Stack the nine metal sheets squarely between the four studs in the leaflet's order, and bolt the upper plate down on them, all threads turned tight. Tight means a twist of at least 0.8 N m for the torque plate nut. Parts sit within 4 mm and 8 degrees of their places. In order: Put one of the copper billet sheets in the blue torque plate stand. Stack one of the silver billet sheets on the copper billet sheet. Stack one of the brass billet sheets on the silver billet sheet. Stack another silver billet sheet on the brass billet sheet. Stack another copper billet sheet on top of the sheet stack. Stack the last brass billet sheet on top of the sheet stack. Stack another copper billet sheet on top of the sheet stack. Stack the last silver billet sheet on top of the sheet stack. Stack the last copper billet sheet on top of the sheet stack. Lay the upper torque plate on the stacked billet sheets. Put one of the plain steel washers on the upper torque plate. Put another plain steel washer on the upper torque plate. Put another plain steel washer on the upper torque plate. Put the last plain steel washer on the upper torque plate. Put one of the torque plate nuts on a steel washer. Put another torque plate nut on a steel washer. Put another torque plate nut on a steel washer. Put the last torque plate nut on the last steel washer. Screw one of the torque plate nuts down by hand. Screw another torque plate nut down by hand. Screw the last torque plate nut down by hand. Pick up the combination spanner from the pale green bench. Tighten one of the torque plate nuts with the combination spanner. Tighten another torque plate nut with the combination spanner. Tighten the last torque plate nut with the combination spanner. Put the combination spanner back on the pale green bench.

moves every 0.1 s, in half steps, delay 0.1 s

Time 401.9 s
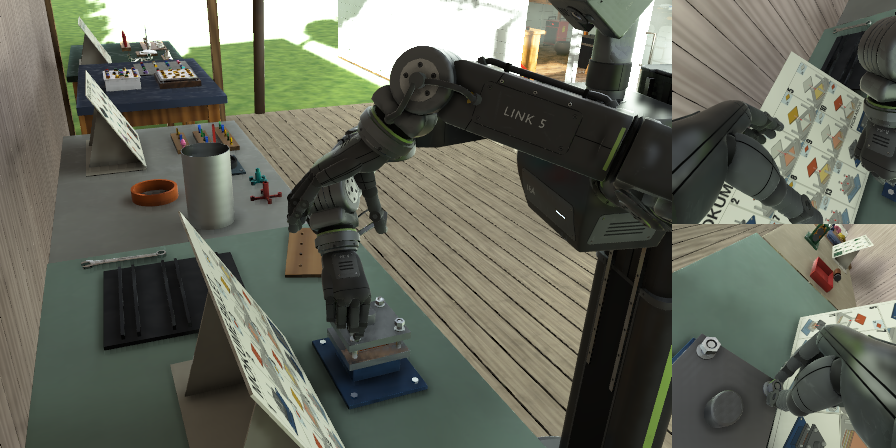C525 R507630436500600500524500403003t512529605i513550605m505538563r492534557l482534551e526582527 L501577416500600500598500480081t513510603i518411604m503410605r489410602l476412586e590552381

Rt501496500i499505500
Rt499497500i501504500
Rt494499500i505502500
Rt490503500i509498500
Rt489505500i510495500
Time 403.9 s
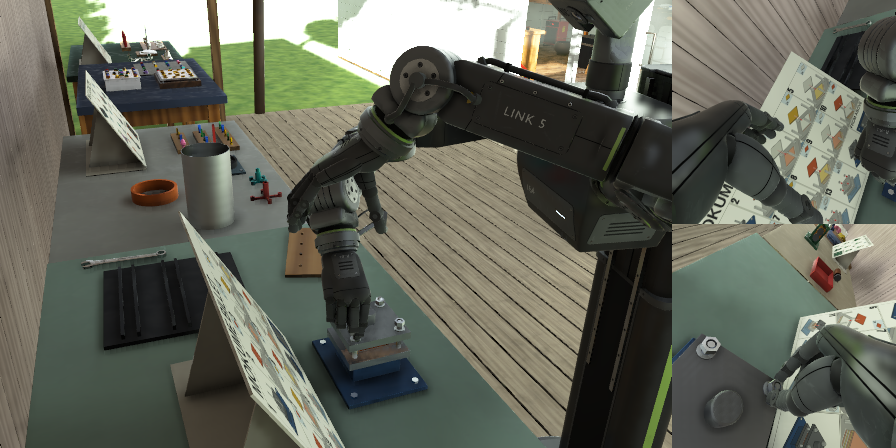C525 R507630436500600500524500403003t512529605i514550605m505538563r492534557l482534551e526582527 L501577416500600500598500480081t513510603i518411604m503410605r489410602l476412586e590552381

Rt501496500
Rt496498500i503503500
Rt491501500i508500500
Rt489504500i510496500
Rt492506500i508494500
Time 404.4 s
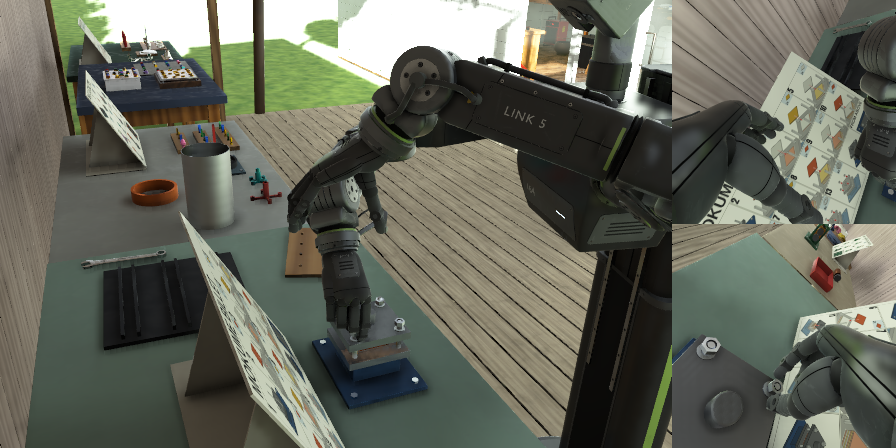C525 R507630436500600500524500403008t507526605i519554605m505538563r492534557l482534551e526582527 L501577416500600500598500480081t513510603i518411604m503410605r489410602l476412586e590552381

Rt498507500i503494500
Rt504508499i498493499
Rt506508499i495493498
Rt506504500i496495499
Rt506503500i497497499
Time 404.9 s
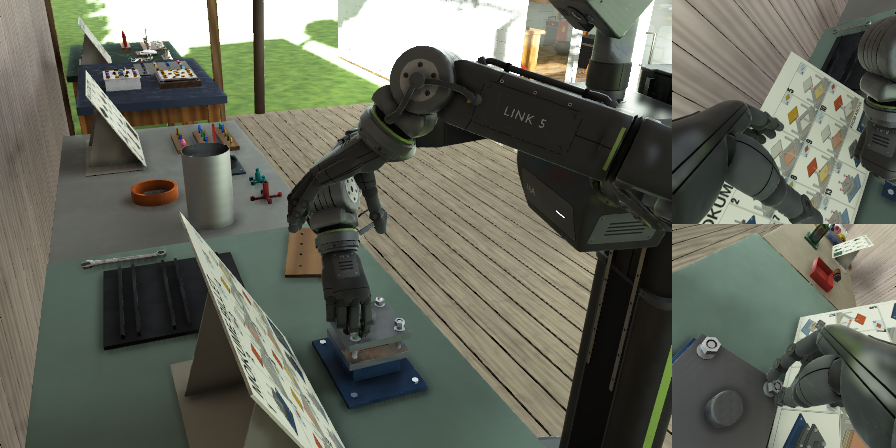C525 R507630436500600500524500403000t504533605i521547605m505538563r492534557l482534551e526582527 L501577416500600500598500480081t513510603i518411604m503410605r489410602l476412586e590552381

hold
Rt506504499i497497498
Rt507504499i497496498
Rt507504498i496496498
Rt507505498i496496498
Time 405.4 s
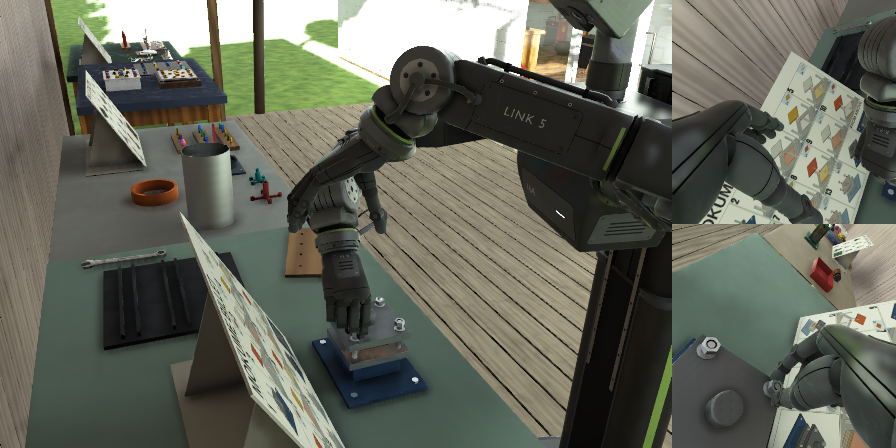C525 R507630436500600500524500403000t507531605i518549605m505538563r492534557l482534551e526582527 L501577416500600500598500480081t513510603i518411604m503410605r489410602l476412586e590552381

Rt507506498
hold
Rt503500500i498501500
Rt503497500i499504500
Rt502496500i499505500
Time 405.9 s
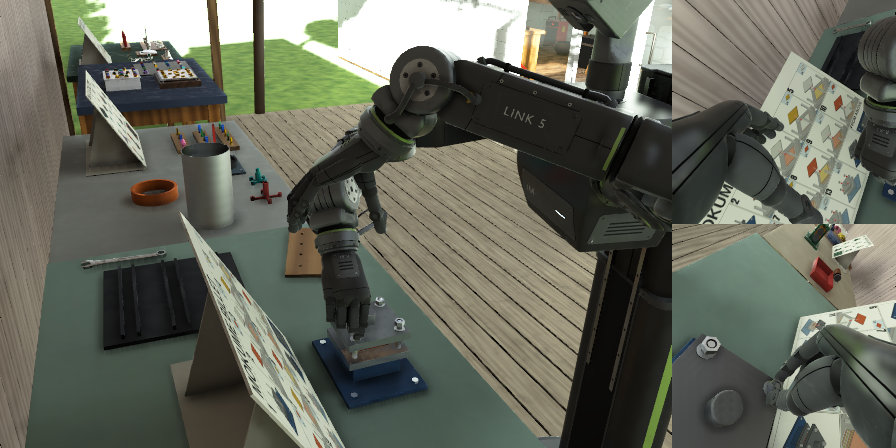C525 R507630436500600500524500403004t512528605i513551605m505538563r492534557l482534551e526582527 L501577416500600500598500480081t513510603i518411604m503410605r489410602l476412586e590552381

R503500503t499497500i502504500
Rt493499500i506501500
Rt489503500i509497500
Rt489506499i509495500
Rt495507499i505494500
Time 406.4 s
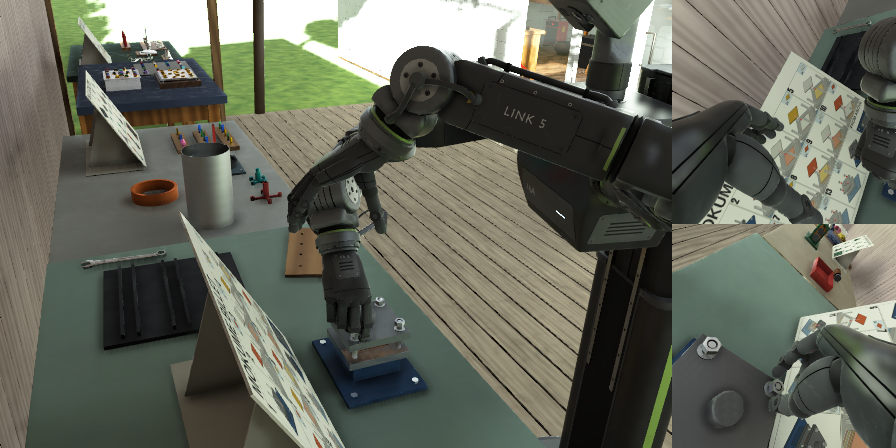C525 R507630436500600500524500403007t505526606i521553605m505538563r492534557l482534551e526582527 L501577416500600500598500480081t513510603i518411604m503410605r489410602l476412586e590552381

Rt502507499i500493499
Rt506507500i496492499
R501498502t506507500i495493499
Rt506504500i497497499
Rt506503500
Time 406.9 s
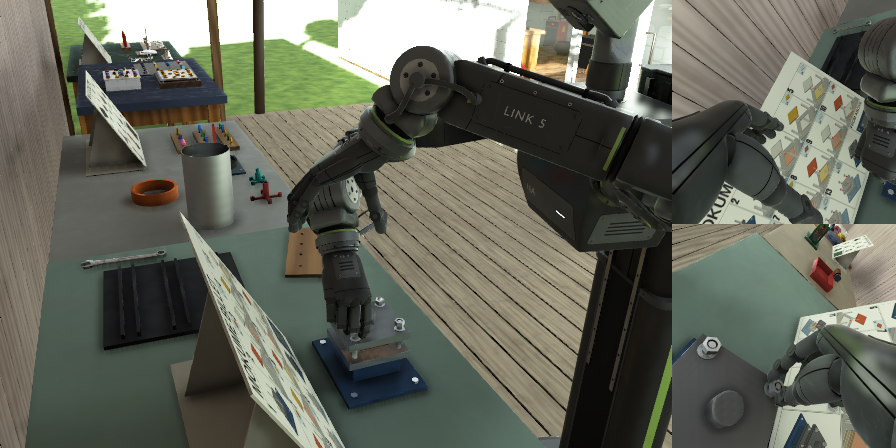C525 R507630436500600500524500403000t504533605i521547606m505538563r492534557l482534551e526582527 L501577416500600500598500480081t513510603i518411604m503410605r489410602l476412586e590552381

Rt507504499i498497498
Rt507504499i497497498
Rt507504498i496497498
Rt507505498i496496498
Rt507506498i496495498
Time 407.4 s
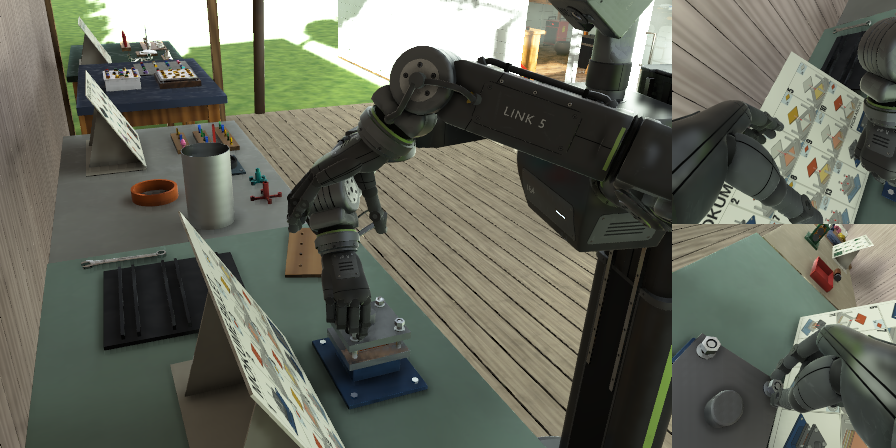C525 R507630436500600500524500403001t508530605i517549605m505538563r492534557l482534551e526582527 L501577416500600500598500480081t513510603i518411604m503410605r489410602l476412586e590552381

Ri497495499
Rt506507498
Rt503498500i499503500
Rt502496500i499505500
Rt500496500i501505500
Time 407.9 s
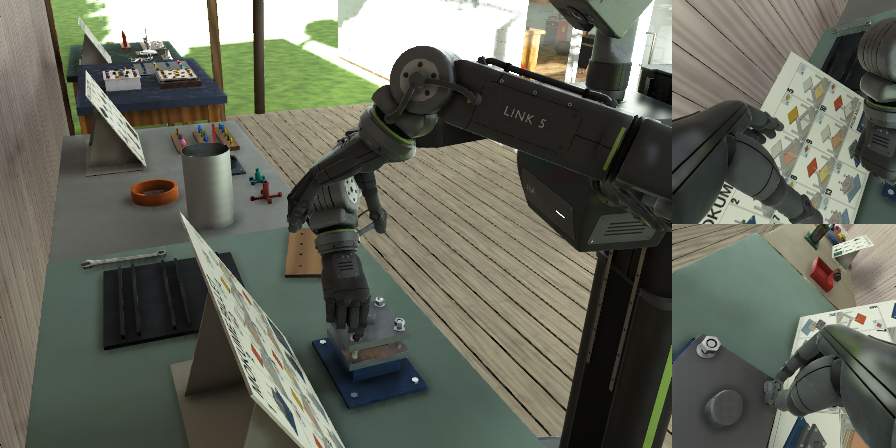C525 R507630436500600500524500403005t513527605i513551605m505538563r492534557l482534551e526582527 L501577416500600500598500480081t513510603i518411604m503410605r489410602l476412586e590552381

Rt495498500i505503500
Rt491502500i509499500
Rt489505500i510495500
Rt492506500i506494500
Rt498507499i501494499
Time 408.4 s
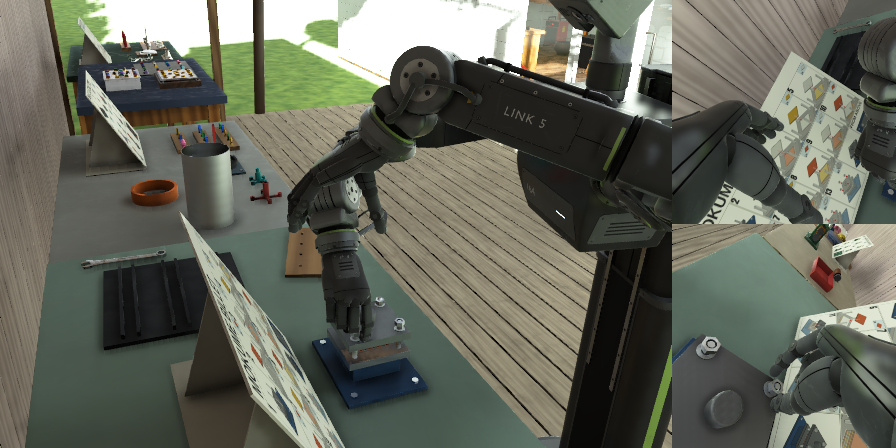C525 R507630436500600500524500403005t503527606i523552606m505538563r492534557l482534551e526582527 L501577416500600500598500480081t513510603i518411604m503410605r489410602l476412586e590552381

Rt504508499i497493498
Rt507508499i496493498
Rt506504500i496496499
Rt506503500
hold
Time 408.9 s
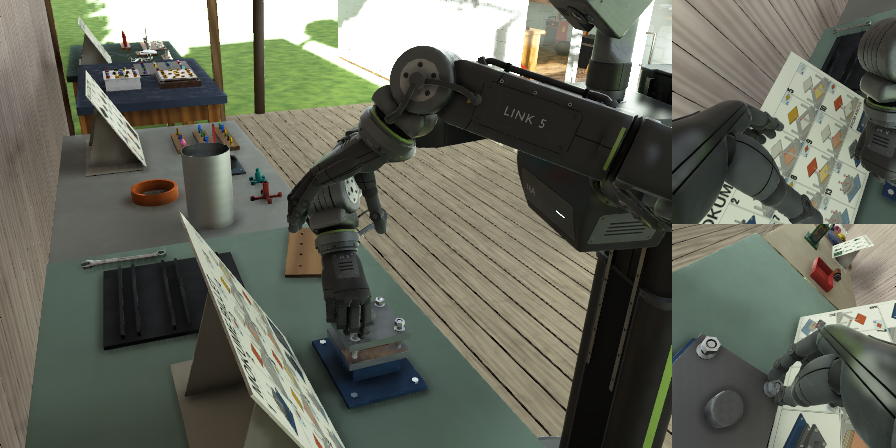C525 R507630436500600500524500403000t504533605i521547605m505538563r492534557l482534551e526582527 L501577416500600500598500480081t513510603i518411604m503410605r489410602l476412586e590552381

Rt507503499i497496498
Rt507504499
Rt508504498i496496498
Rt508505498
Ri497495498
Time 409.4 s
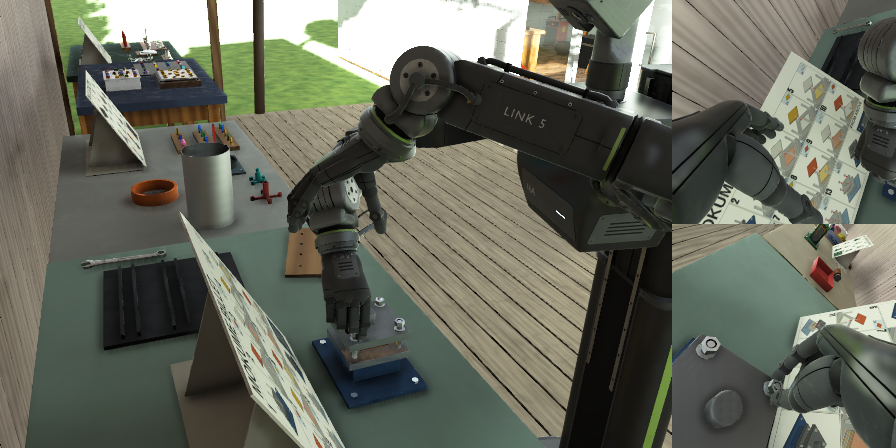C525 R507630436500600500524500403001t508530605i516550605m505538563r492534557l482534551e526582527 L501577416500600500598500480081t513510603i518411604m503410605r489410602l476412586e590552381

Rt506507499i498495499
Rt503499500i498502500
Rt503497500i499505500
Rt502496500
Rt498497500i503503500
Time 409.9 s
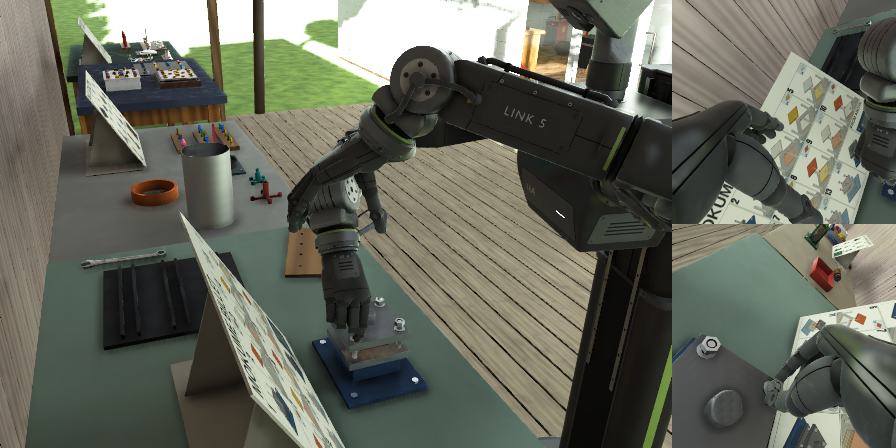C525 R507630436500600500524500403006t513527605i513553605m505538563r492534557l482534551e526582527 L501577416500600500598500480081t513510603i518411604m503410605r489410602l476412586e590552381

Rt492500500i507500500
Rt489504500i510497500
Rt490506499i509495500
Rt497507499i504494500
Rt502507499i498493499
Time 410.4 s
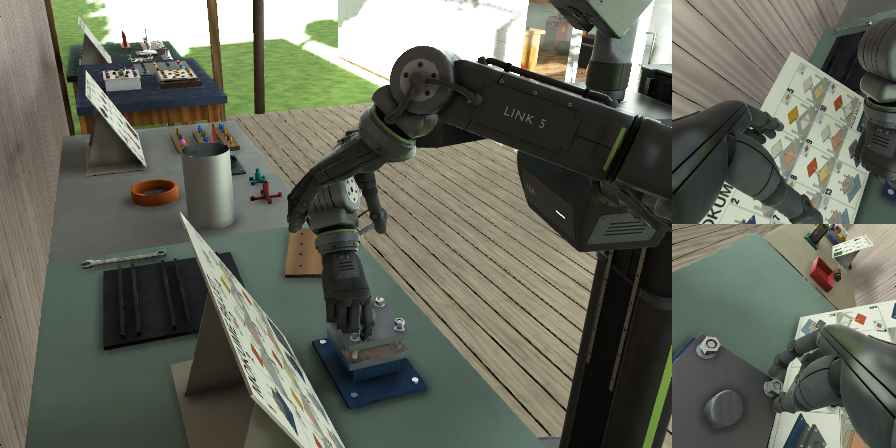C525 R507630436500600500524500403003t502529605i524551605m505538563r492534557l482534551e526582527 L501577416500600500598500480081t513510603i518411604m503410605r489410602l476412586e590552381

Rt506508500i495492499
Rt507505500i496495499
hold
Rt506503500i497497499
Rt506503499i497497498
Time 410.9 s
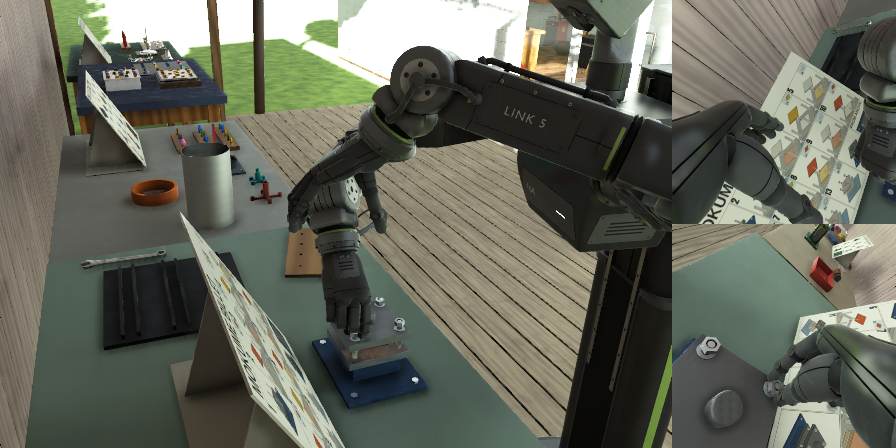C525 R507630436500600500524500403000t505533605i521547606m505538563r492534557l482534551e526582527 L501577416500600500598500480081t513510603i518411604m503410605r489410602l476412586e590552381

Rt507504499i497496498
Rt507504499i496496498
Rt507505498i496496498
Rt507506498i496495498
Rt507506498
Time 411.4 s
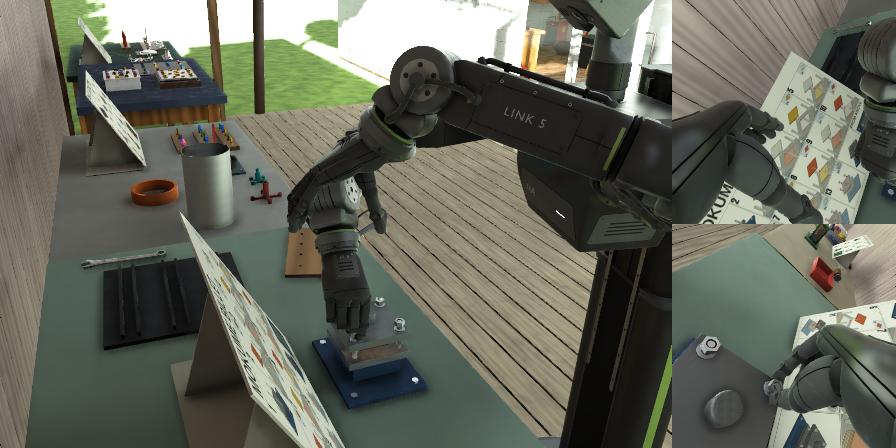C525 R507630436500600500524500403002t509529605i515550605m505538563r492534557l482534551e526582527 L501577416500600500598500480081t513510603i518411604m503410605r489410602l476412586e590552381

Rt504500500i499501500
Rt503498500i500503500
R503498503t501496500i499505500
Rt499497500i501504500
Rt494499500i505502500
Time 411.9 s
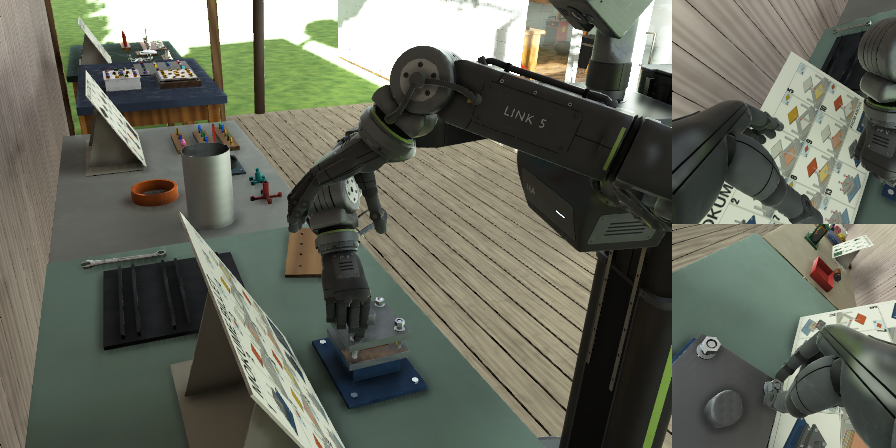C525 R507630436500600500524500403007t513526605i513554605m505538563r492534557l482534551e526582527 L501577416500600500598500480081t513510603i518411604m503410605r489410602l476412586e590552381

Rt490503500i509498500
Rt489505499i510495500
Rt494506499i506494500
Rt500507499i500494499
Rt505508500i496493499
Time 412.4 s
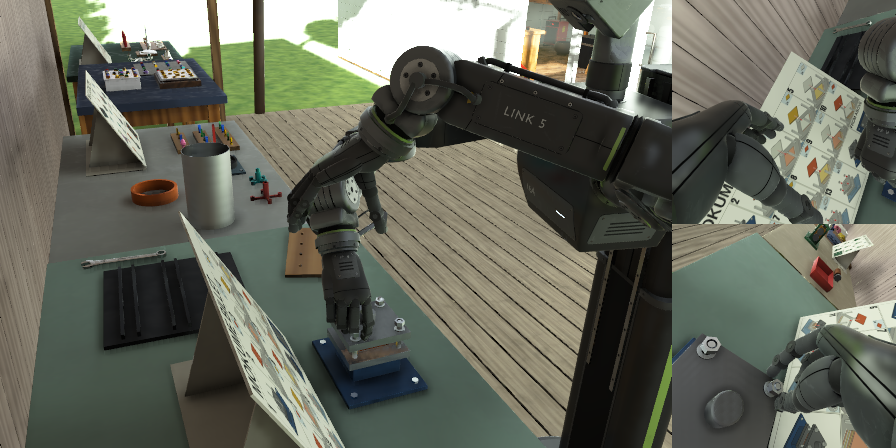C525 R507630436500600500524500403001t501530605i524550605m505538563r492534557l482534551e526582527 L501577416500600500598500480081t513510603i518411604m503410605r489410602l476412586e590552381

Rt507507500i496493499
Rt506504500i497496499
Rt506503500
Rt506503499i497497498
Rt507503499i497497498
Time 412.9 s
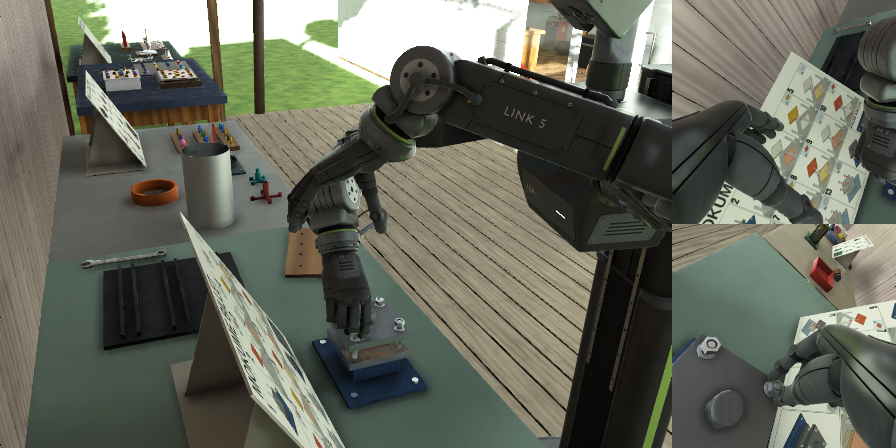C525 R507630436500600500524500403000t505532605i520548606m505538563r492534557l482534551e526582527 L501577416500600500598500480081t513510603i518411604m503410605r489410602l476412586e590552381

Rt507504499i496496498
Rt507504498i496496498
Rt507505498i496495498
Rt507506498
hold
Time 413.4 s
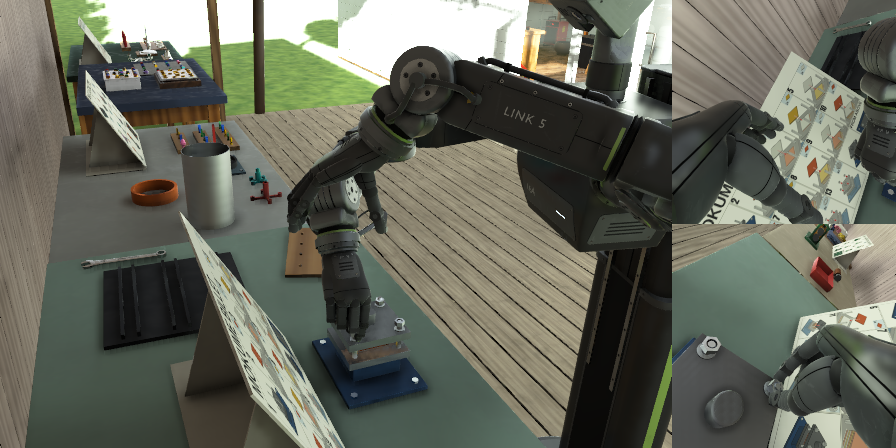C525 R507630436500600500524500403002t509529605i514550605m505538563r492534557l482534551e526582527 L501577416500600500598500480081t513510603i518411604m503410605r489410602l476412586e590552381

Rt503499500i499502500
Rt502496500i499505500
Ri500505500
Rt497498500i504503500
Rt492501500i508500500
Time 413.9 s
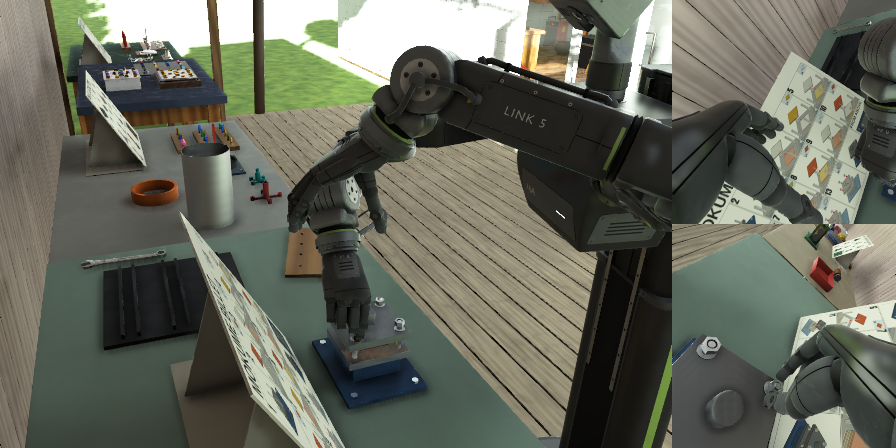C525 R507630436500600500524500403008t513525605i513554605m505538563r492534557l482534551e526582527 L501577416500600500598500480081t513510603i518411604m503410605r489410602l476412586e590552381

Rt489504500i510496500
Rt492506500i508494500
Rt497507500i502494500
Rt503508499i497493499
Rt506508499i495493498
